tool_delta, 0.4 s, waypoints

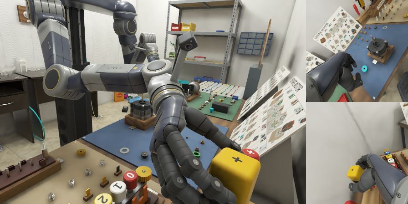R 96 134 159, 71 37 -60, -65 -1 -76, 64, tips 15 7 124, 21 86 125, 3 86 125, -13 86 122, -28 88 109. L 20 189 830, 0 100 0, -53 0 84, 9, tips 17 -30 106, 18 -65 108, 6 -43 74, -10 -40 66, -21 -39 59. Base. Camera 332, 2 32 95, 100 -6 0

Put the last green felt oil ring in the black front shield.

R561497469503498496500t500500500i500500500m500500500r500500500l500500500 L500500500500500500499t500500500i500500500m500500500r500500500l500500500 B500500500
